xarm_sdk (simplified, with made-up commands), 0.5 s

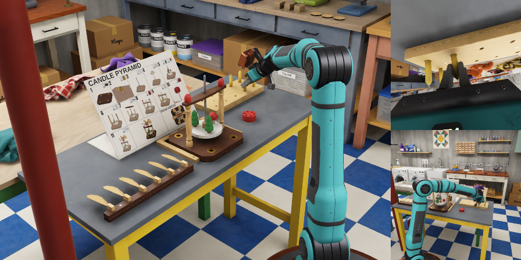R 721 -418 60, 70 0 -71, 0 100 1, 13. Base. Camera -463 1129 904, 61 -63 -48, -73 -68 -3
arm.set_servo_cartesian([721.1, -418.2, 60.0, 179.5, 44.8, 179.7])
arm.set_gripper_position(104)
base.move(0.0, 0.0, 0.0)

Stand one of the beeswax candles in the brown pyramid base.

arm.set_servo_cartesian([721.1, -418.2, 79.3, 179.6, 44.9, 179.8])
arm.set_gripper_position(0)
base.move(-0.2, -0.1, 0.0)
